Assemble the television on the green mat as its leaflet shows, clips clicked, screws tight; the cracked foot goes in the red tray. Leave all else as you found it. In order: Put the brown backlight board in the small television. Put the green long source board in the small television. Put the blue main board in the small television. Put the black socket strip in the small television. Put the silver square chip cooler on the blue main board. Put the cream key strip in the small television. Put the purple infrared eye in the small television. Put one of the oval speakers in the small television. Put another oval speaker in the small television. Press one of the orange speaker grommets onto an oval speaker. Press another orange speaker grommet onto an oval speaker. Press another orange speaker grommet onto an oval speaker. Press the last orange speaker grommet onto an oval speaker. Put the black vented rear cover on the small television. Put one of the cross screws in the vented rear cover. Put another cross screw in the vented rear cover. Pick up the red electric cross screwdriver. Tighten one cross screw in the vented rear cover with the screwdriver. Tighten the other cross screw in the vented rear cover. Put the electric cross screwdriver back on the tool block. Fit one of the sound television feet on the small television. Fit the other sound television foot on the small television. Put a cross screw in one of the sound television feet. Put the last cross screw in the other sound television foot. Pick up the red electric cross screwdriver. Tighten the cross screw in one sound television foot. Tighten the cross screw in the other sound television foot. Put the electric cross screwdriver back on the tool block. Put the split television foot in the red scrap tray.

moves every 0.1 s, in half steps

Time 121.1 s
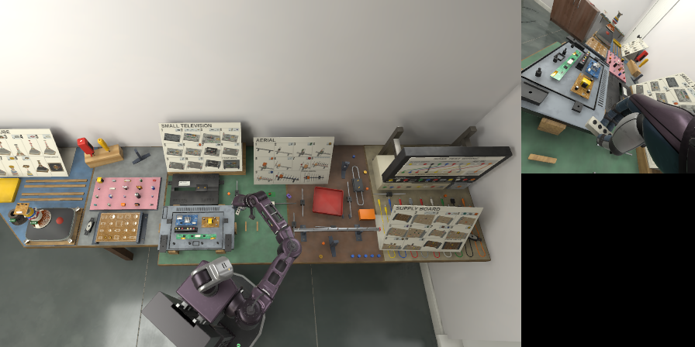C564 R479893388499600500405499531011t513529604i520552605m506552605r491536547l482535542e532848327

B476537536
B470545545
B466550550
B464552553
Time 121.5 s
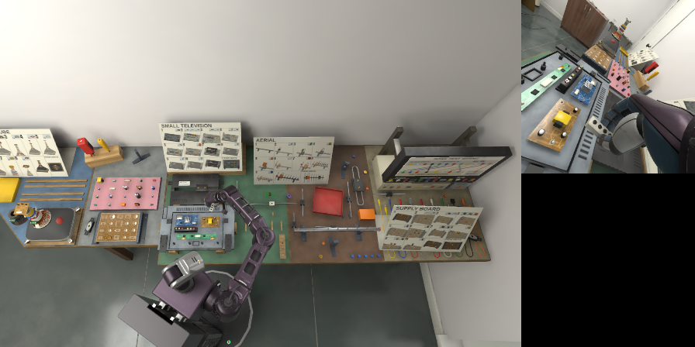C564 R446893392500600500402500520011t513529604i520552605m506552605r491536547l482535542e504848338

B464553553
B466551551
B469546546
B475538538
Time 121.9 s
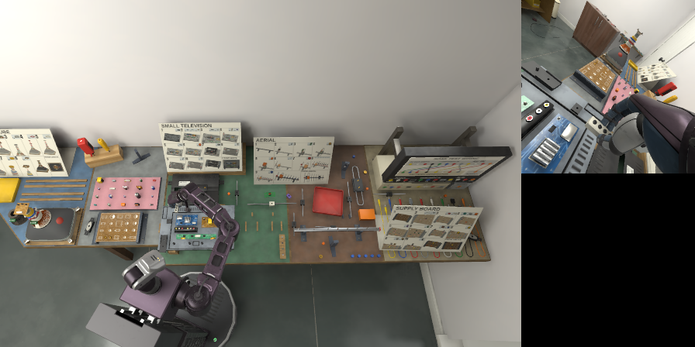C564 R396893390500600500400500503011t513529604i520552605m506552605r491536547l482535542e468848346

B481529528
B488518518
hold
hold
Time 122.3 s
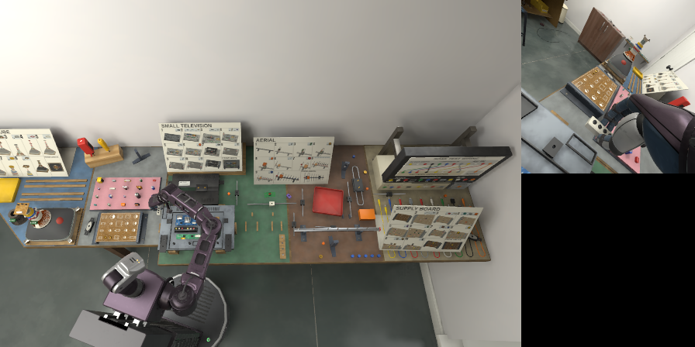C564 R379893387500600500400500497011t513529604i520552605m506552605r491536547l482535542e453848347

hold
hold
hold
hold
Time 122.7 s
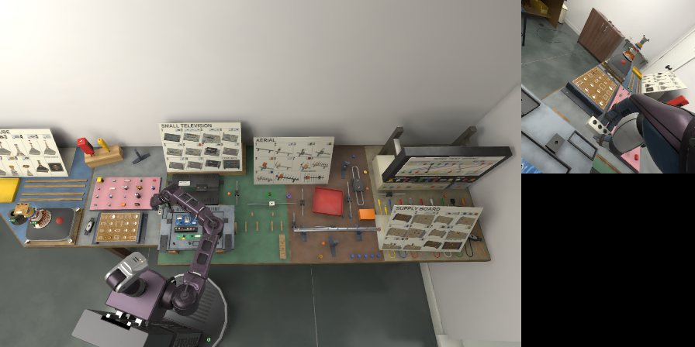C564 R381893387500600500400500497011t513529604i520552605m506552605r491536547l482535542e454848347

hold
hold
R500506500
R501516503499498502500
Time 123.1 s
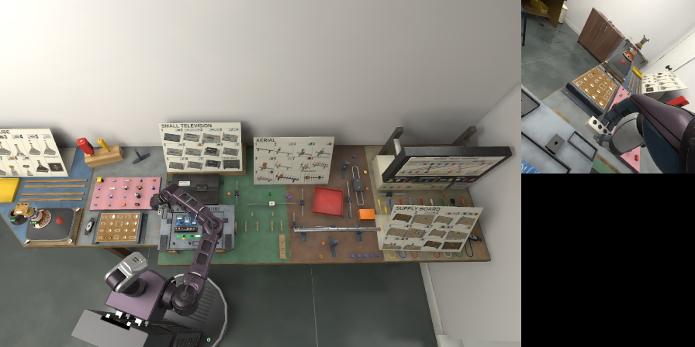C564 R380893387500600500400500497011t513529604i520552605m506552605r491536547l482535542e454848347

R502532505499498506500
R502546505499496506500
R501556503500498504500
R500554500
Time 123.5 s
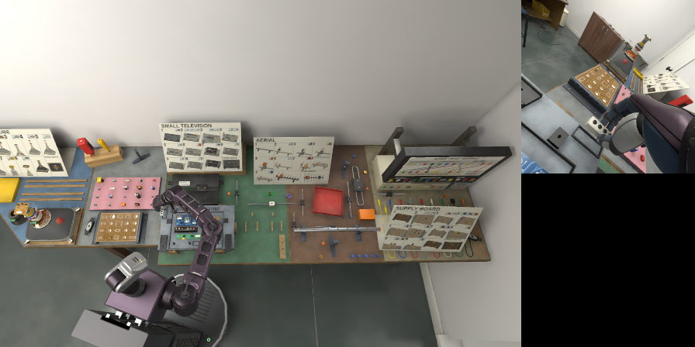C564 R381902389497600499400496495011t513529604i520552605m506552605r491536547l482535542e452854346

R500540500
R498526499500500500500
R498514499
hold
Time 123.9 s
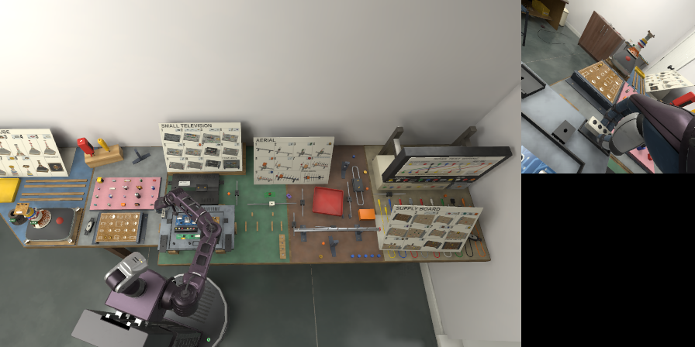C564 R381908389496600499400496496011t513529604i520552605m506552605r491536547l482535542e451858345

hold
hold
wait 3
R500500500499498497500
R500502500498498495500
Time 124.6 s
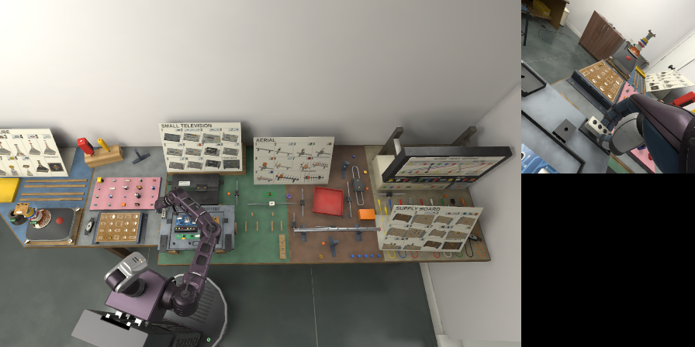C564 R381908389497600499400497495011t513529604i520552605m506552605r491536547l482535542e450858345

R500502500499498493500
R499504497
R498504499
R496506498
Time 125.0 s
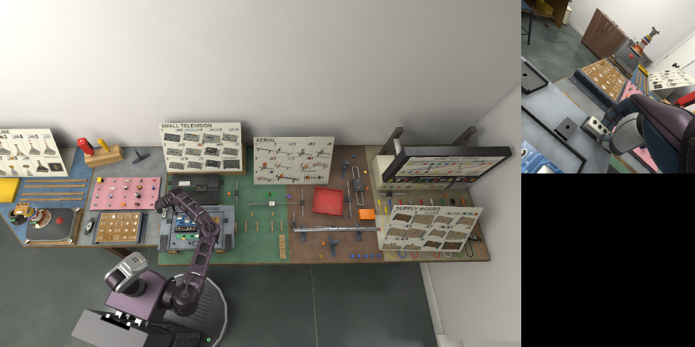C564 R381909389500600499400500494011t513529604i520552605m506552605r491536547l482535542e449857345

R498506499
R499508497t501519492i499491497m499491496
R499508497
R498506499
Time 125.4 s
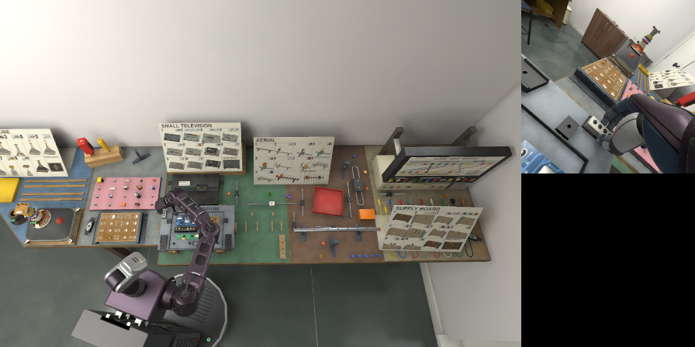C564 R381910389500600499400500494011t513529604i520552605m505552605r491536547l482535542e449858345

R498506499
R498508499
R498510499
R500512500
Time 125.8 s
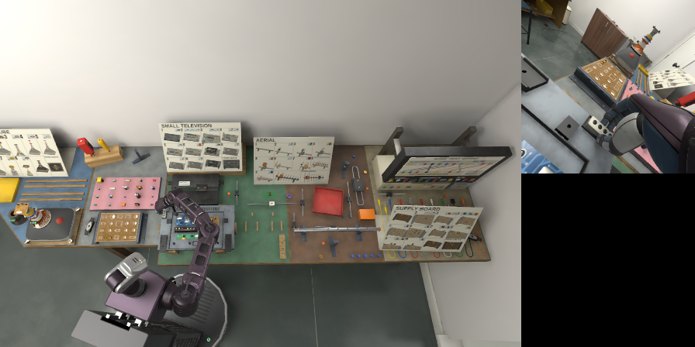C564 R381911389499600499400499494011t513528604i520552605m505551604r491536547l482535542e448858345

R500514500
R500518500498500499500
R499500502500500500500
R500500500
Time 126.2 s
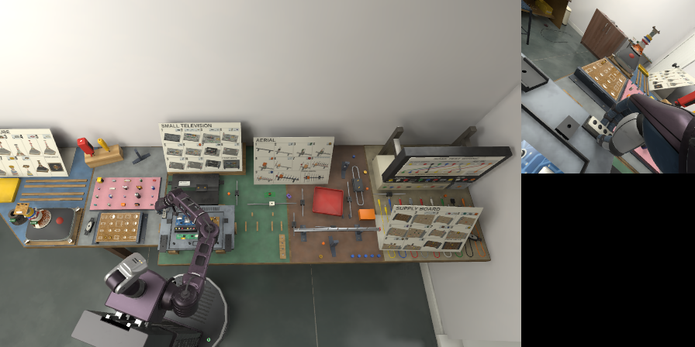C564 R381911389499600499400499494011t513528604i520552605m505551604r491536547l482535542e448859345

hold
hold
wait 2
R498502499498500499500t500515495i499494498m499494498
Rt500505498i500498499m500498499
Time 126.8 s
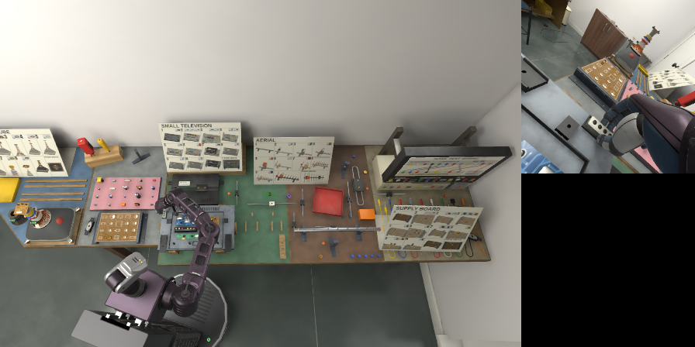C564 R381911389499600498400499495011t513528604i520552605m505551604r491536547l482535542e449859345

R500502500t500499500i500501500m500501500
Rt500497500i500503500m500503500
Rt500495500i500505500m500505500
hold
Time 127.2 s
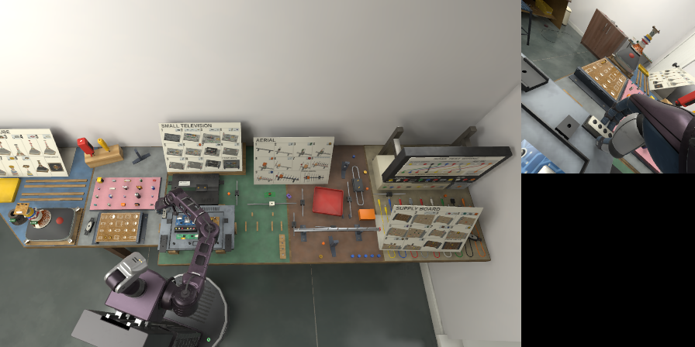C564 R381911389499600498400499495017t513525604i520555605m505554604r491536547l482535542e448859345

Ri500502500
Rt500498501m500502501r500500501l500499503
R497498496t500498501i500501501r500499505l500499502
R499488497r500499504l501498505
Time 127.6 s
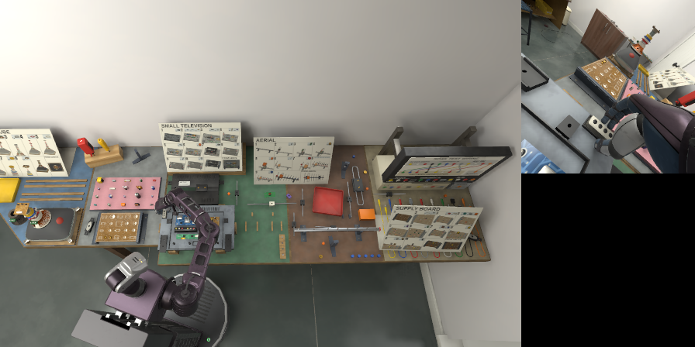C564 R381911389499600498400499495024t513521604i520558605m505558605r491535549l481534544e448859345

R498474499t500499500m500501500r500499506l500499502
R498452499l501498503
R500438500r500499504l501499502
R513436500501508498500r500500502l501499502
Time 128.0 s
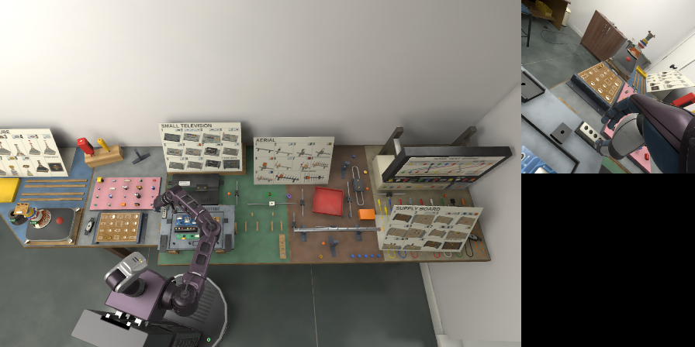C564 R382902389499600498400499495025t513520604i520558606m505558605r492534555l482532548e450855346

R530448502501516498500
R551470502500528500500l500500501
R568488504500536500500e576488479
R584500503500544500500e588490469
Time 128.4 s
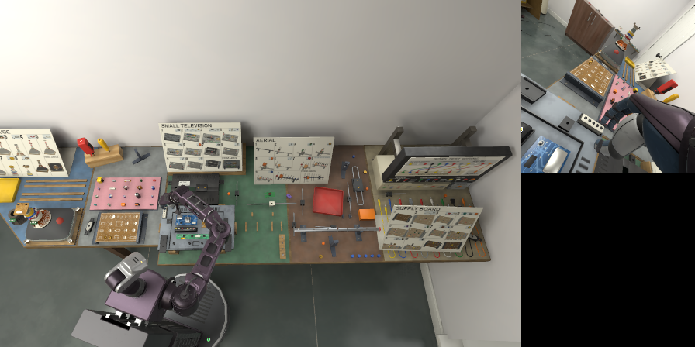C564 R392897390500600499401500515025t513520604i520558606m505559605r492534555l482532549e461851344

R597504505500550500500l500501501
R601504505500554500500
R603504506499556497500
R603504506499556497500
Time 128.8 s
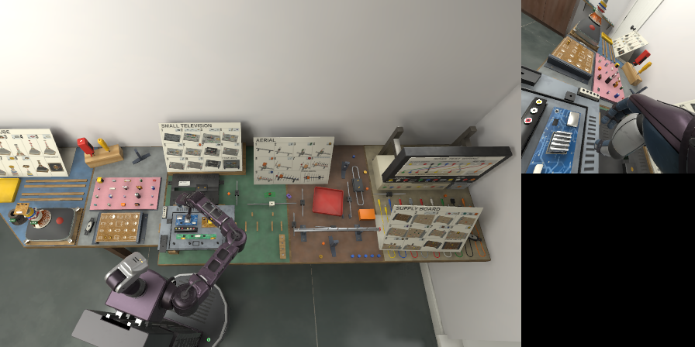C564 R412897391500600499413500549025t513520604i520558606m505559605r492534555l482533550e478850336

R603504506501556498500
R605504507501556498500
R605504507501556498500
R603504506500556500500
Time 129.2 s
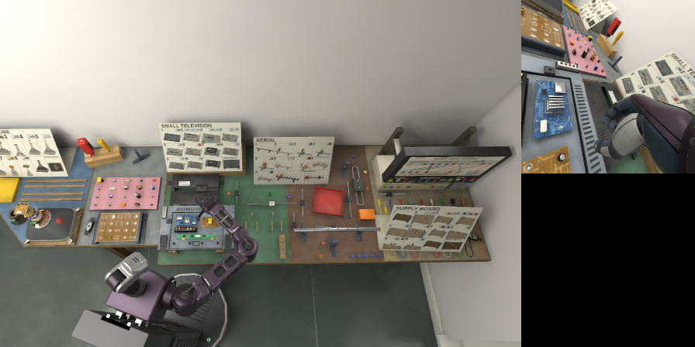C564 R433898392500600500437500578025t513520604i520558606m505559605r492534555l482533550e490849326

R601504505500556500500e542492454
R601504505501556498500
R603502506499556497500
R603504506499556497500
